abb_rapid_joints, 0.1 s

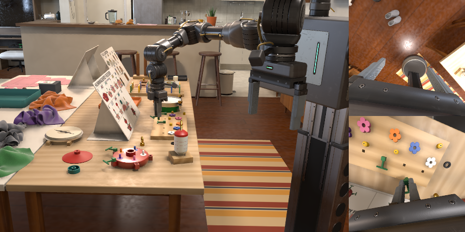R joints 75 86 -96 102 -71 -4 105, 337 -585 97, -4 0 -100, 1 100 -1, 12. L joints 125 32 -113 96 -84 28 149, 544 295 370, 0 0 -100, 0 -100 0, 110. Torso joints 790. Base. Camera 1104 792 597, -50 -81 -31, -85 52 2
T_ROB_R: MoveAbsJ [75.2,86.2,-96.1,101.9,-71.2,-4.4,105.2], vmax, fine, tool0;
T_ROB_R: g_MoveTo 12.0;
T_ROB_L: MoveAbsJ [125.0,32.4,-113.1,96.4,-84.3,27.8,149.3], vmax, fine, tool0;
T_ROB_L: g_MoveTo 110.0;
Set_torso [790.4];
Set_base [0.0,0.0,0.0];

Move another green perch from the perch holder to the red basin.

T_ROB_R: MoveAbsJ [82.0,78.7,-102.1,104.4,-71.8,-5.8,101.4], vmax, fine, tool0;
T_ROB_R: g_MoveTo 0.0;
T_ROB_L: MoveAbsJ [124.9,32.5,-113.2,96.4,-84.3,27.8,149.2], vmax, fine, tool0;
Set_base [-0.1,0.0,0.0];
